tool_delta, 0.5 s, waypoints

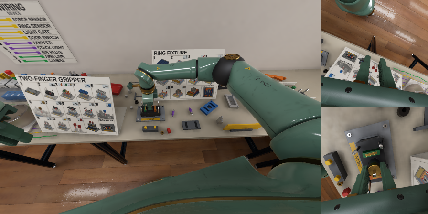R -59 471 368, 0 100 0, -4 0 100, 25. L -347 255 96, 0 100 0, -97 0 -24, 19. Base. Camera 550, 0 80 61, 100 0 0

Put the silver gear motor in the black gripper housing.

R500500511500500500475 L500500500 B500500500
